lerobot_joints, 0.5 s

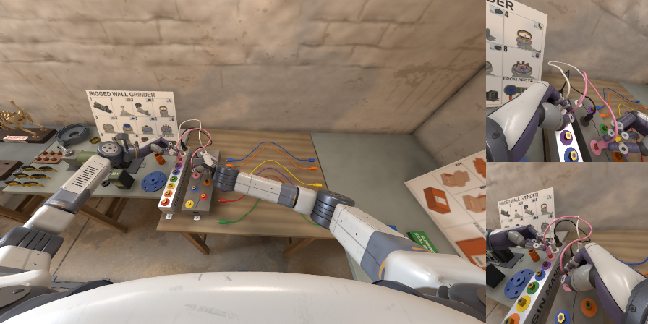R joints 43 8 -76 90 2 -45 109, 526 204 107, 7 76 -65, 100 -4 6, 0, tips 15 38 125, 16 55 126, 6 44 68, -10 40 60, -21 39 54. L joints 26 50 -27 74 113 -49 -2, 601 296 127, -4 -84 -55, -100 4 1, 0, tips 16 -37 125, 18 -54 126, 6 -43 68, -9 -40 60, -20 -39 54. Torso joints 811. Base. Head 0 52. Camera 125 0 656, 62 0 -78, 0 -100 0
{"right_j1.pos": 43.4, "right_j2.pos": 8.0, "right_j3.pos": -75.6, "right_j4.pos": 89.7, "right_j5.pos": 2.5, "right_j6.pos": -45.2, "right_j7.pos": 108.8, "right_grip.pos": 0, "right_thumb_x.pos": 14.6, "right_thumb_y.pos": 37.6, "right_thumb_z.pos": 125.1, "right_index_x.pos": 16.1, "right_index_y.pos": 54.6, "right_index_z.pos": 126.4, "right_middle_x.pos": 6.3, "right_middle_y.pos": 44.2, "right_middle_z.pos": 67.6, "right_ring_x.pos": -9.9, "right_ring_y.pos": 39.9, "right_ring_z.pos": 59.7, "right_little_x.pos": -21.1, "right_little_y.pos": 39.1, "right_little_z.pos": 53.8, "left_j1.pos": 26.4, "left_j2.pos": 49.9, "left_j3.pos": -26.9, "left_j4.pos": 74.5, "left_j5.pos": 112.9, "left_j6.pos": -49.4, "left_j7.pos": -2.3, "left_grip.pos": 0, "left_thumb_x.pos": 15.9, "left_thumb_y.pos": -36.7, "left_thumb_z.pos": 124.6, "left_index_x.pos": 17.6, "left_index_y.pos": -54.0, "left_index_z.pos": 126.1, "left_middle_x.pos": 6.2, "left_middle_y.pos": -43.3, "left_middle_z.pos": 67.9, "left_ring_x.pos": -9.4, "left_ring_y.pos": -39.8, "left_ring_z.pos": 60.4, "left_little_x.pos": -20.4, "left_little_y.pos": -39.1, "left_little_z.pos": 54.4, "t1.pos": 810.6, "forward.pos": 0.0, "left.pos": 0.0, "turn_left.pos": 0.0, "pan.pos": 0.0, "tilt.pos": 51.6}

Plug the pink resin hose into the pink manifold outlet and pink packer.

{"right_j1.pos": 42.4, "right_j2.pos": 7.4, "right_j3.pos": -75.6, "right_j4.pos": 86.6, "right_j5.pos": 1.6, "right_j6.pos": -42.6, "right_j7.pos": 108.8, "right_grip.pos": 0, "right_thumb_x.pos": 15.7, "right_thumb_y.pos": 50.8, "right_thumb_z.pos": 121.1, "right_index_x.pos": 18.2, "right_index_y.pos": 40.6, "right_index_z.pos": 121.4, "right_middle_x.pos": 6.4, "right_middle_y.pos": 44.2, "right_middle_z.pos": 63.0, "right_ring_x.pos": -9.8, "right_ring_y.pos": 41.5, "right_ring_z.pos": 56.2, "right_little_x.pos": -20.7, "right_little_y.pos": 40.0, "right_little_z.pos": 52.3, "left_j1.pos": 26.5, "left_j2.pos": 47.8, "left_j3.pos": -26.7, "left_j4.pos": 70.6, "left_j5.pos": 113.2, "left_j6.pos": -50.4, "left_j7.pos": -5.6, "left_grip.pos": 0, "left_thumb_x.pos": 16.3, "left_thumb_y.pos": -48.4, "left_thumb_z.pos": 120.9, "left_index_x.pos": 19.1, "left_index_y.pos": -41.5, "left_index_z.pos": 121.2, "left_middle_x.pos": 6.2, "left_middle_y.pos": -43.4, "left_middle_z.pos": 63.9, "left_ring_x.pos": -10.4, "left_ring_y.pos": -40.8, "left_ring_z.pos": 57.5, "left_little_x.pos": -20.5, "left_little_y.pos": -40.1, "left_little_z.pos": 51.9, "t1.pos": 810.0, "forward.pos": 0.0, "left.pos": 0.1, "turn_left.pos": 0.0, "pan.pos": -0.1, "tilt.pos": 51.6}
